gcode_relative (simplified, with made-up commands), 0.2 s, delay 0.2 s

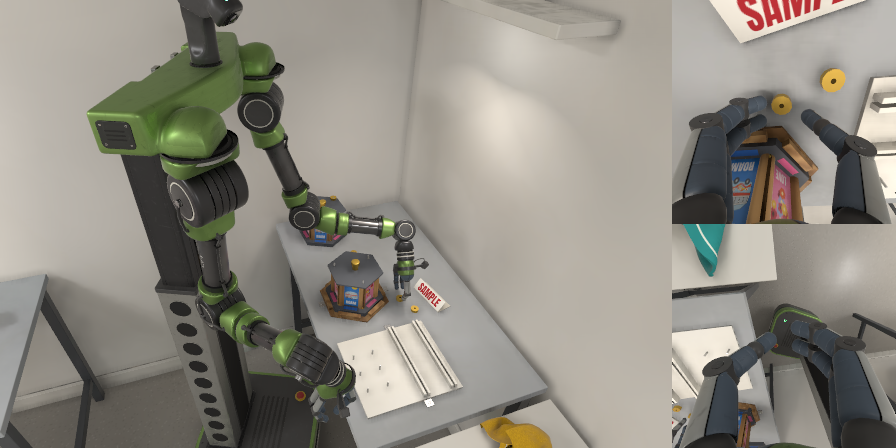R 341 -369 1057, -10 -4 -99, -90 -42 11, 16, tips 0 -17 145, 12 16 146, -12 16 147. L 540 199 898, 0 0 -100, 25 -97 0, 38, tips 0 28 145, 12 -27 147, -12 -27 147. Base. Camera 400 -908 2020, -7 80 -60, 100 10 1

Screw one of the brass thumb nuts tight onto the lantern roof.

T1 G91 G1 X0.0 Y0.0 Z0.0 A0.0 B0.0 C0.0 S16.1
T2 G91 G1 X-0.5 Y-0.1 Z-8.9 A0.0 B0.0 C0.0 S15.8
T2 M100 (thumb) 0.0 -9.4 0.0
T2 M100 (index) 0.0 10.4 0.0
T2 M100 (middle) 0.0 10.4 0.0
